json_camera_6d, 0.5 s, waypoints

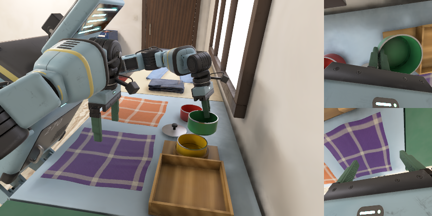R -157 52 624, -6 91 41, -18 39 -90, 110. L 182 25 869, 20 94 26, -48 33 -81, 4. Base. Camera 498, 5 -91 -41
{"right": {"position": [-0.157, 0.052, 0.624], "rotation": [0.983, 0.126, -0.137, -0.176, 0.393, -0.903], "gripper": 0.110}, "left": {"position": [0.182, 0.025, 0.869], "rotation": [0.854, -0.040, -0.519, -0.478, 0.330, -0.814], "gripper": 0.004}, "base": [0.000, 0.000, 0.000]}

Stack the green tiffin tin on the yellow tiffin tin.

{"right": {"position": [-0.157, 0.054, 0.623], "rotation": [0.982, 0.130, -0.135, -0.177, 0.407, -0.896], "gripper": 0.110}, "left": {"position": [0.147, 0.048, 0.818], "rotation": [0.817, -0.013, -0.577, -0.545, 0.306, -0.780], "gripper": 0.000}, "base": [-0.001, 0.001, 0.000]}
